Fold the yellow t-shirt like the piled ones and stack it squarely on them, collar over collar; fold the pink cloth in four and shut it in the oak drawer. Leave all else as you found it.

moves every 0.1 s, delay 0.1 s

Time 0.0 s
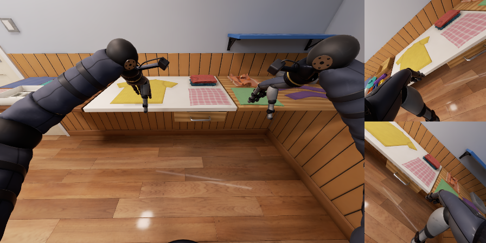C538 R572561353500600500489500599096t515488623i521606624m504606625r487607622l472604602e621565289 L461563366500600500511500401096t515512623i521394624m504394625r487393622l472396602e402548301 E494538

hold
R500498500 L500498500
R500494500e500494500 L500494500e500494500
R500487500e500487500 L500487500e500487500
R500481500e500481500 L500481499e500481500
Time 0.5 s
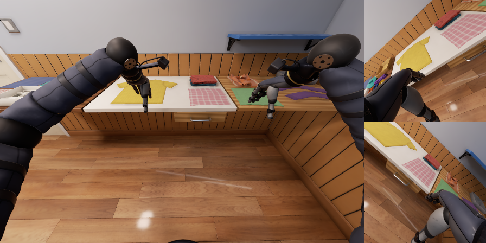C538 R572561353500600500489500599096t515488623i521606624m504606625r487607622l472604602e621565289 L461563366500600500511500401096t515512623i521394624m504394625r487393622l472396602e402548301 E494538

R500477499e499479501 L500477499e500479500
R499473499e498476503 L500473500e501476500
R499477500e499478502 L500476500e501478500
R500481500e500482501 L500481500e500482500
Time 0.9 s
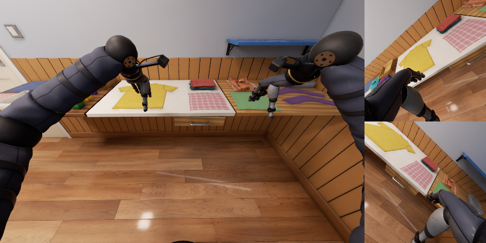C538 R572559353500600500489500599096t515488623i521606624m504606625r487607622l472604602e621564290 L461561366500600500511500401096t515512623i521394624m504394625r487393622l472396602e402547301 E494538

R501483500e500484500 L500484500e500484500
R500484500e500484499 L500484500e500484500
R500482500e500482499 L500482499e499482500
R500478500e500478500 L500478499e500478500
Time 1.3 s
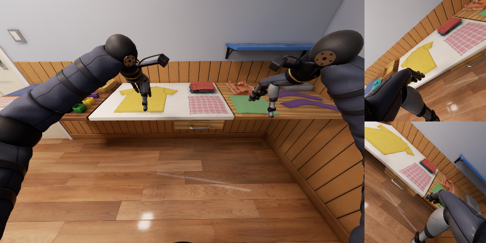C538 R572559353500600500489500599096t515488623i521606624m504606625r487607622l472604602e621564290 L461562366500600500511500401096t515512623i521394624m504394625r487393622l472396602e402547301 E494538

R500479499e500478500 L500479500e500479500
R500480499e500480499 L500480500e500480500
R500479500e500479500 L500479500e500479500
R500479500e500479500 L500479500e500479500
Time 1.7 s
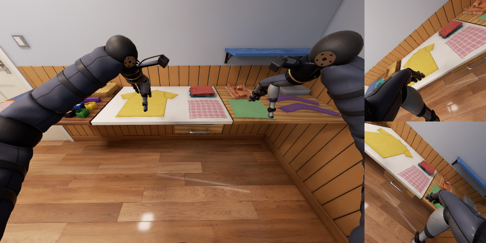C538 R572559353500600500489500599096t515488623i521606624m504606625r487607622l472604602e621564290 L461562366500600500511500401096t515512623i521394624m504394625r487393622l472396602e402547301 E494538

R500480500e500479500 L499480500e500480500
R500481500e500480499 L500481500e500480500
R500480500e500479499 L500480500e499479500
R500481500e501479498 L500481500e499479500
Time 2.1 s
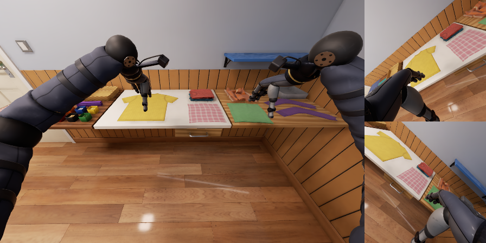C538 R572560353500600500489500599096t515488623i521606624m504606625r487607622l472604602e621564290 L461562366500600500511500401096t515512623i521394624m504394625r487393622l472396602e402547301 E494538

R500485500e502482497 L500485499e498483499
R499491500e501489498 L500492499e499489499
R499497500 Le500497500
L499499501
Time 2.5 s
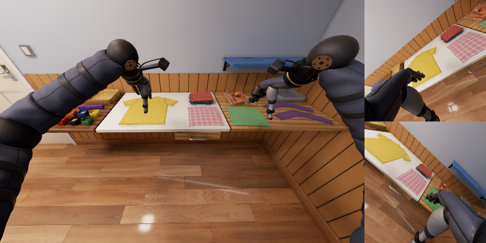C538 R572561353500600500489500599096t515488623i521606624m504606625r487607622l472604602e621565289 L461563366500600500511500401096t515512623i521394624m504394625r487393622l472396602e402548301 E494538

hold
hold
R500499499
B501500502
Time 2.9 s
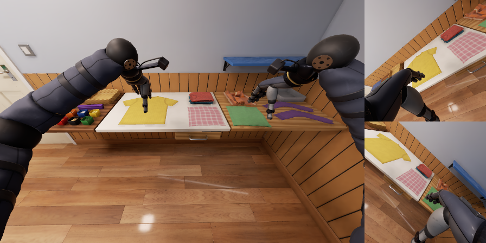C538 R572561353500600500489500599096t515488623i521606624m504606625r487607622l472604602e621565289 L461563366500600500511500401096t515512623i521394624m504394625r487393622l472396602e402548301 E494538

B506500509
B513500521
B521501533
R497501504 L497502503 B527501544
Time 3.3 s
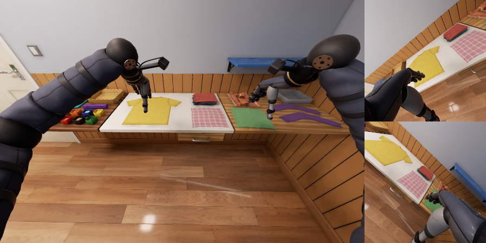C538 R572561353500600500489500599096t515488623i521606624m504606625r487607622l472604602e621565290 L461563366500600500511500401096t515512623i521394624m504394625r487393622l472396602e401548302 E494538

B534502552
B539502560
L498500500 B543503567
R498500501 B546503573
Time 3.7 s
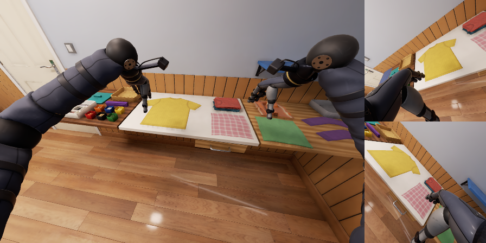C538 R572561353500600500489500599096t515488623i521606624m504606625r487607622l472604602e621565290 L461563366500600500511500401096t515512623i521394624m504394625r487393622l472396602e401548301 E494538

B549503577
B551504578
B551504580
B550504577
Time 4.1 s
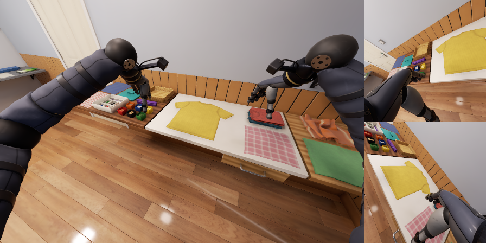C538 R572561353500600500489500599096t515488623i521606624m504606625r487607622l472604602e621565289 L460563366500600500511500401096t515512623i521394624m504394625r487393622l472396602e401548301 E494538

B547503573
B544503568
B540503562
B535502555
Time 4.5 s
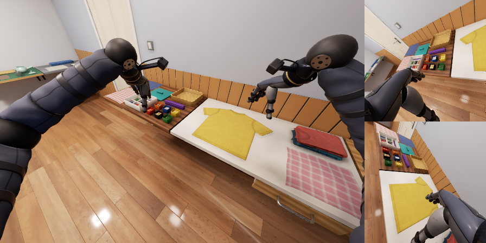C538 R572561353500600500489500599096t515488623i521606624m504606625r487607622l472604602e621565289 L460563366500600500511500401096t515512623i521394624m504394625r487393622l472396602e401548301 E494538

B529502544
R501499497 L501499498 B522501534
R502499497 L502498498 B515501523
B508501512
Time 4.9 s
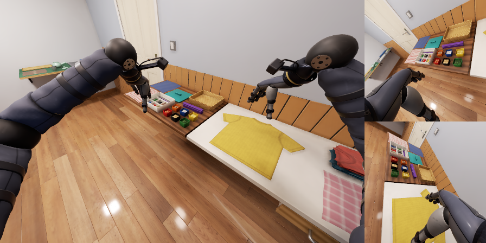C538 R572561353500600500489500599096t515488623i521606624m504606625r487607622l472604602e622565289 L461563366500600500511500401096t515512623i521394624m504394625r487393622l472396602e402548301 E494538

R503499497 L503498498 B504501502
R502499498 B505501491
B511500479
B518500467
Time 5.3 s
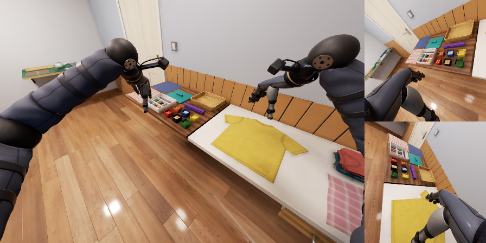C538 R572560353500600500489500599096t515488623i521606624m504606625r487607622l472604602e622565290 L461563366500600500511500401096t515512623i521394624m504394625r487393622l472396602e402548302 E494538

R501501502 L501502503 B524500457
B529499447
R502500500 L502500501 B533499437
B537498430
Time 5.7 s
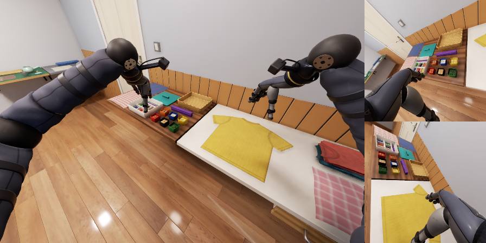C538 R573561353500600500489500599096t515488623i521606624m504606625r487607622l472604602e622564289 L461563366500600500511500401096t515512623i521394624m504394625r487393622l472396602e402548302 E494538

R502501500 B541497424
B544497418
B546496417
L501500500 B546496415
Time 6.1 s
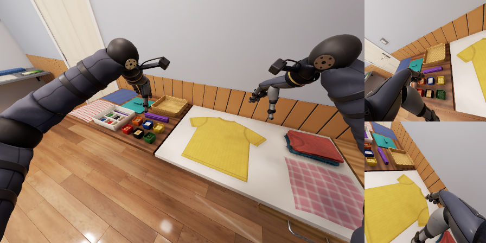C538 R573561353500600500489500599096t515488623i521606624m504606625r487607622l472604602e622565289 L461563366500600500511500401096t515512623i521394624m504394625r487393622l472396602e402548301 E494538

B546496415
B546496417
B545496420
B542496425
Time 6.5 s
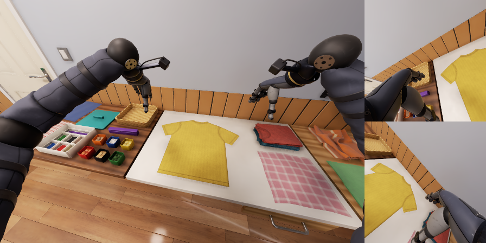C538 R573561353500600500489500599096t515488623i521606624m504606625r487607622l472604602e622565289 L462563366500600500511500401096t515512623i521394624m504394625r487393622l472396602e402548301 E494538

B539497432
B535497440
B531497447
R499499499 B526498456
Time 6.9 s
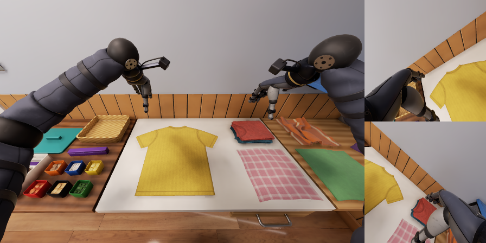C538 R573561353500600500489500599096t515488623i521606624m504606625r487607622l472604602e622564288 L462563366500600500511500401096t515512623i521394624m504394625r487393622l472396602e402548301 E494538

L499499498 B520498468
R498499499 B514499477
B508499486
R498499499 L498499498
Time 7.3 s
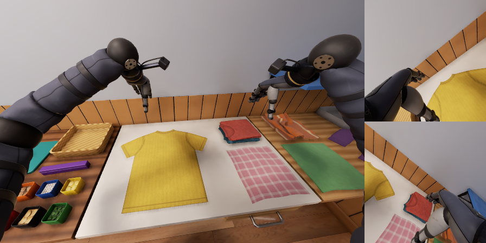C538 R572561353500600500489500599096t515488623i521606624m504606625r487607622l472604602e621564289 L461563366500600500511500401096t515512623i521394624m504394625r487393622l472396602e402548301 E494538

hold
R499499499
hold
hold
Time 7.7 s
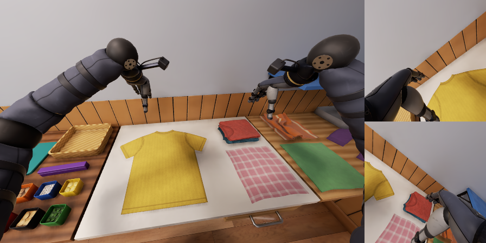C538 R572561353500600500489500599096t515488623i521606624m504606625r487607622l472604602e621565289 L461563366500600500511500401096t515512623i521394624m504394625r487393622l472396602e402548301 E494538

hold
hold
hold
B500500500 E498505
E492524
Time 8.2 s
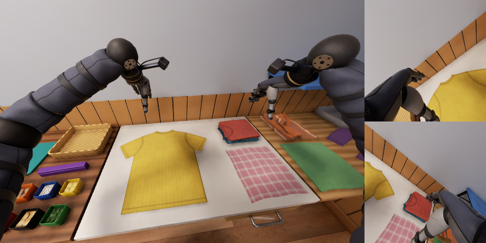C538 R572561353500600500488500599096t515488623i521606624m504606625r487607622l472604602e621564289 L461563366500600500511500401096t515512623i521394624m504394625r487393622l472396602e402548301 E494538

E484547
E479561
E482554
hold
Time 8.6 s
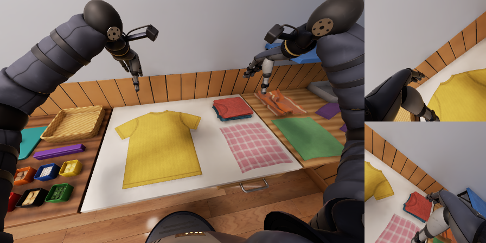C550 R563557361500600500481500598096t515488623i521606624m504606625r487607622l472604602e617561301 L451559365500600500519500402096t515512623i521394624m504394625r487393622l472396602e397544296 E490550

hold
hold
hold
hold
hold
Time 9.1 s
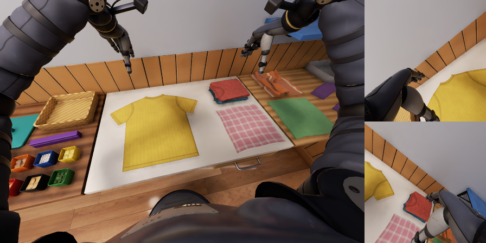C553 R561556362500600500480500598096t515488623i521606624m504606625r487607622l472604602e616560303 L449558365500600500520500402096t515512623i521394624m504394625r487393622l472396602e396543295 E489553

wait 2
R497501500499500501500
R493504500498500503500
R488507499497499505500e500501500
R483509499495499508500
R479510498494499510500e499501501
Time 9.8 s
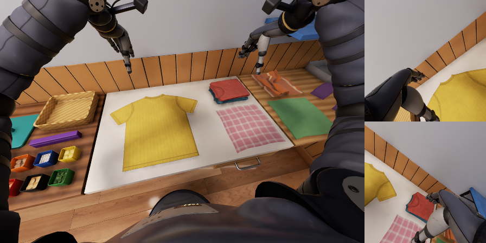C553 R557558362495600496479502598096t515488623i521606624m504606625r487607622l472604602e615561304 L449558365500600500520500402096t515512623i521394624m504394625r487393622l472396602e396543295 E489553

R473513497492499512500e499501501
R470515495489500514500e499501501
R466516493486501517500e498502502
R463516492484502519500e498503502
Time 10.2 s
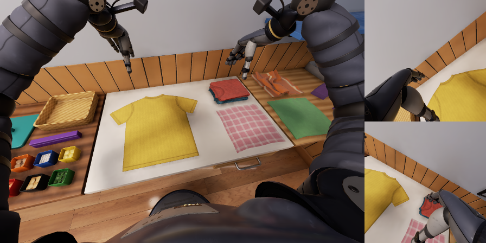C553 R544564360476595482477512596096t515488623i521606624m504606625r487607622l472604602e614561305 L449558365500600500520500402096t515512623i521394624m504394625r487393622l472396602e396543295 E489553

R460515490481504521500e495505504
R458514488478506522500e496506503
R457512487474507523500e496506503
R457509487470510524500e496506503
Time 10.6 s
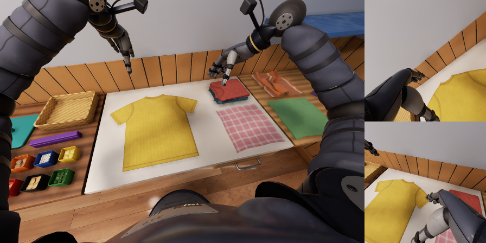C553 R526570354448575459476534591096t515488623i521606624m504606625r487607622l472604602e612564306 L449558365500600500520500402096t515512623i521394624m504394625r487393622l472396602e396543295 E489553

R458507489465512524500e496506503
R460504493461515524500e495506504
R462501498457518523500e495506504
R465500505452521522500e494508504
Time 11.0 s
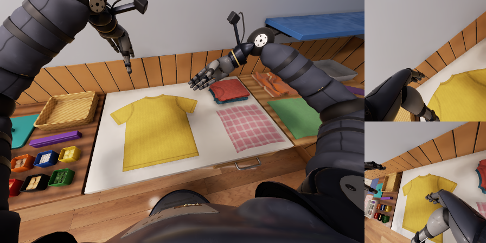C553 R507570350420524445474569568096t515488623i521606624m504606625r487607622l472604602e610566308 L449558365500600500520500402096t515512623i521394624m504394625r487393622l472396602e396543295 E489553

R470499514448523521500e494507504
R474499523445525520500e494506504
R479500530443525519500e493505505
R484502535443525518500e492504506
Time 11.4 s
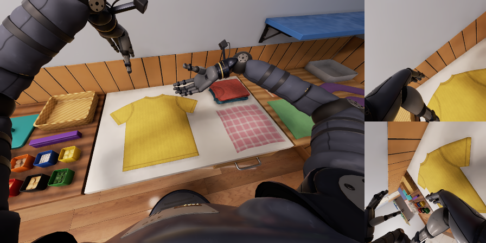C553 R494567358408465482463592512096t515488623i521606624m504606625r487607622l472604602e607569310 L449558365500600500520500402096t515512623i521394624m504394625r487393622l472396602e396543295 E489553

R489503538443524517500e492504506
R493504539444523517500e491503507
R495505537445521518500e491502507
R497505535446520519500
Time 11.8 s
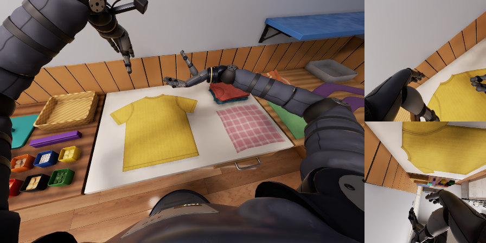C553 R489568377424456549436565459096t515488623i521606624m504606625r487607622l472604602e603570313 L449558365500600500520500402096t515512623i521394624m504394625r487393622l472396602e396543295 E489553

R498506531446519520500
R498507527447518521500
R498508523449517522500
R498510519450517523500
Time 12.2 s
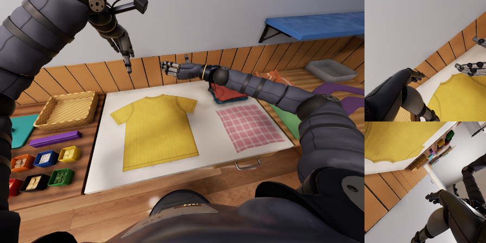C553 R489573392452495588412503452096t515488623i521606624m504606625r487607622l472604602e599569317 L449558365500600500520500402096t515512623i521394624m504394625r487393622l472396602e396543295 E489553

R497511514451517524500
R496513510452517525500e490498507
R495514506453517525500e489496508
R495513503454518524500e490496507
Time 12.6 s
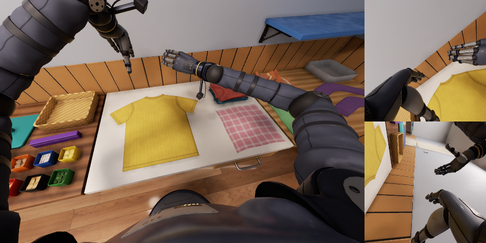C553 R489580397467546583414450494096t515488623i521606624m504606625r487607622l472604602e594568320 L449558365500600500520500402096t515512623i521394624m504394625r487393622l472396602e396543295 E489553

R494515499455518523500e489498507
R495516497458519522500e489496507
R495516495460520521500e490497506
R496515493461522519500e490496506
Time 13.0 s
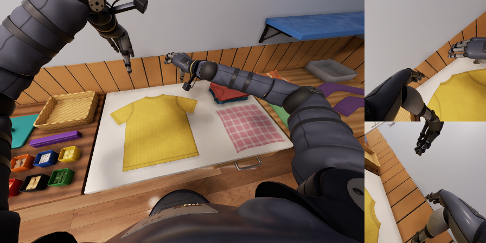C553 R486588396464579549440440553096t515488623i521606624m504606625r487607622l472604602e589567323 L449558365500600500520500402096t515512623i521394624m504394625r487393622l472396602e396543295 E489553

R498516491462523516500e490495506
R501516489465524513500e490493506
R506516489469525508500e492492505
R511515489474524503500e492492505
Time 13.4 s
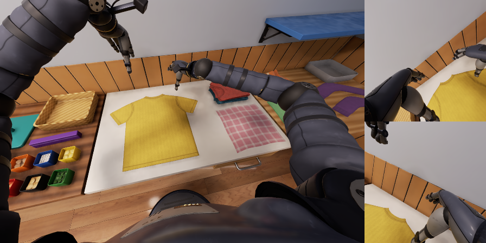C553 R486596391456588517478471593096t515488623i521606624m504606625r487607622l472604602e586565325 L449558365500600500520500402096t515512623i521394624m504394625r487393622l472396602e396543295 E489553

R517513490479522498500e495489504
R521510491485518493500
R524507492489515490500
R526504494493512488500
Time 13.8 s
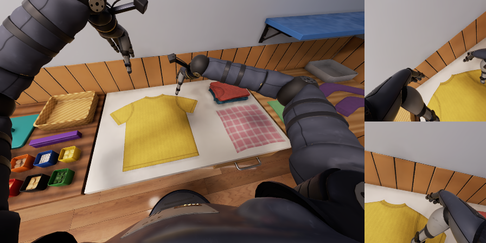C553 R494601386464593504507499600096t515488623i521606624m504606625r487607622l472604602e584561326 L449558365500600500520500402096t515512623i521394624m504394625r487393622l472396602e396543295 E489553

R528502495495509486500
R528500496497507486500
R526499497498505487500
R523497497499504488500
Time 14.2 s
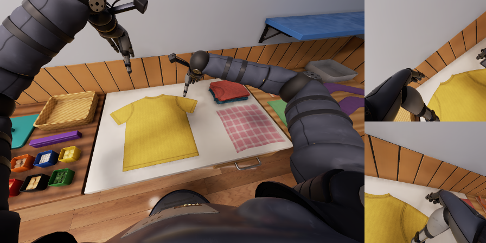C553 R506602384482598502521502598096t515488623i521606624m504606625r487607622l472604602e585557326 L449558365500600500520500402096t515512623i521394624m504394625r487393622l472396602e396543295 E489553

R520497497499504489500
R517497498499503491500
R513497498499502493500
R510498498499501495500
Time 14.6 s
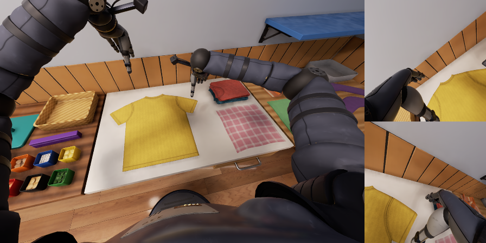C553 R515601383496600501526500596096t515488623i521606624m504606625r487607622l472604602e585555326 L449558365500600500520500402096t515512623i521394624m504394625r487393622l472396602e396543295 E489553

R506499499499501497500
hold
hold
hold
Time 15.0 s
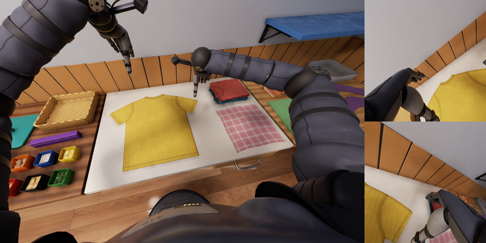C553 R517601383500600500528500596096t515488623i521606624m504606625r487607622l472604602e585554326 L449558365500600500520500402096t515512623i521394624m504394625r487393622l472396602e396543295 E489553

hold
Ri501500500m501500500r500484501l500495502
Ri502500500r500456492l502471507
Ri502500500m502500500r502438465l506442491
Rr503453448l507442463
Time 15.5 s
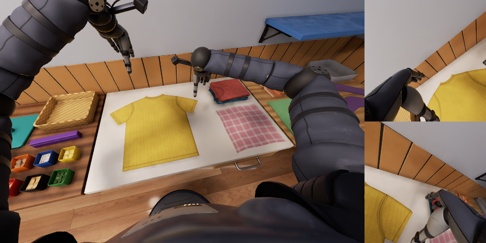C553 R517601383500600500528500596096t515488623i523605624m505606625r488561611l474572608e585554326 L449558365500600500520500402096t515512623i521394624m504394625r487393622l472396602e396543295 E489553

Rr502479458l505468455
Rl501493467
Rl500500489
Rr500500498l501500498
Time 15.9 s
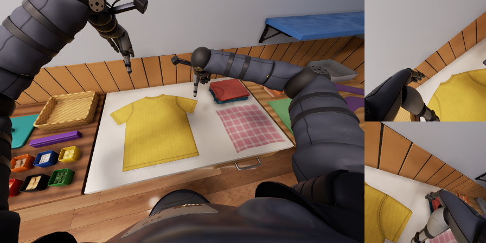C553 R517601383500600500528500596096t515488623i523606624m506606625r490540570l479539562e585554326 L449558365500600500520500402096t515512623i521394624m504394625r487393622l472396602e396543295 E489553

Rr500500498l500500498
Rr500500498l500500498 Li501500500m501500500r500516501l500505502
Rr500500498l500500498 Li502500500r500544493l502529507
Li502500500m502500500r502562465l506558491
Rr500501499 Lr503548448l507558463
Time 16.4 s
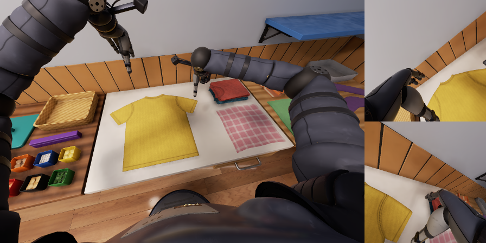C553 R517601383500600500528500596096t515488623i523606624m506606625r490539567l479539560e585554326 L449558365500600500520500402096t515512623i522395624m505394625r487426619l473415608e396543295 E489553

Lr502519457l505532455
Lr501503481l501507467
hold
Rt500502501i501496501m500497500 Lt500498501i501504501m500502500r500501496l500500495
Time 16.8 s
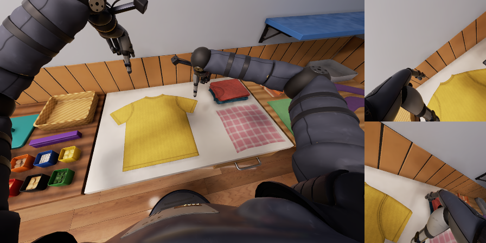C553 R517601383500600500528500596096t515488623i523606624m506606625r490540567l479539560e585554326 L449558365500600500520500402096t515512623i523394624m506394625r490460570l478461563e396543295 E489553

R500501500t500511501i501486501m500489500 L504502495500501500500t500489501i501514501m500511500r500500496
R500503500t500511501i500486501m500488500 L509506490t500489501i500514501m500512500
R500505499t500513501i500489500m500488500 L513509485500502500500t500487500i500511500m500512500
R499506499t500512500i500489500m500488500 L515510483500503500500t500488500i500511500m500512500
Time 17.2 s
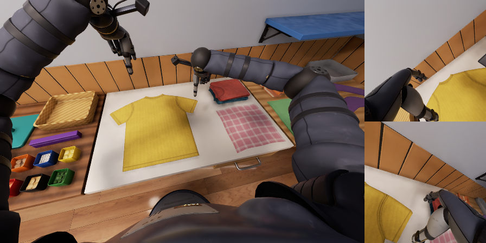C553 R517602383500600500528500596080t515498624i524592626m506595625r490540567l479539560e585555326 L451560362500600500519500402080t515502624i524408626m506405625r490460567l478461560e395545295 E489553

R499506500500501500500t500512500i500489500m500488500 L517511482500503500500t500487500i500511500m500512500
R499506500t500511500i500489500m500488500 L518513481500503500500t500485500i500511500m500512500
R499507500t500511500i500495500m500488500 L520515479500503500500i500505500m500512500
R499508500t500509500i500495500m500495500 L521517478499504500500t500497500i500505500m500505500
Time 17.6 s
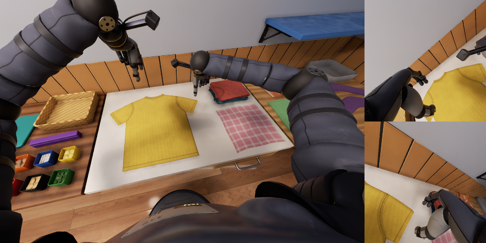C553 R517604382500600500529500596052t515512625i524579626m506581625r490540567l479539560e585556326 L459565355500600500515500401050t515485624i524421626m506419625r490460566l478461560e396548295 E489553

R499508500t500503500i500496500m500496500 L523518477499504500500t500498500i500504500m500504500
R499508499500501500500t500498500i500499500m500499500 L523519477500504500500i500502500
R499509499t500504499i500497499m500495499r500500499l500500499 L524520477500504500500t500488498i499506499m500507498r500500498l501500498e507507504
R498509500t500501500i500499500m500499500l500501500 L524522476500504500500t500499500i500502500m500501500r500500499l501500500
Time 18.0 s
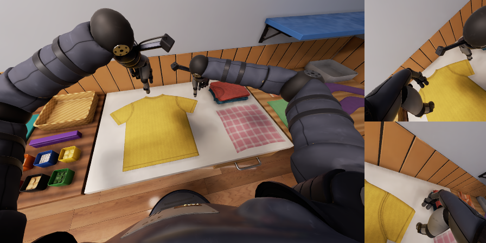C553 R517608382500600500529500596043t515517625i524575626m506575625r490540567l479539560e584558327 L468573345500600501509501400042t515482624i524425626m506425625r490460566l478461559e398552297 E489553

R498509500t500505499i500497499m500498499 L525524476500505500500t500501500i500499500
R499509500501501500500t499500500i500501500m500501500 L525524477499505500500i500498500r500500501l500500501
R500509500i500501500 L524525478499505500500
R499510500500501500500l500499500 L525526479500505500500
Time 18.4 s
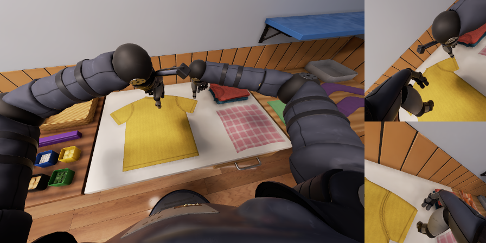C553 R516612382500600500530500595038t515520624i524574625m506573625r490540566l478540560e583560327 L479583335500600500502500400040t515481624i523426625m506426625r490460566l479461559e403557300 E489553

R499510500t500499500 L524527479500504500500
R499509500 L524526480500504500500
R499509499500501500500 L523526481500505500500
R499509499l501500500 L523527481500505500500e516513505
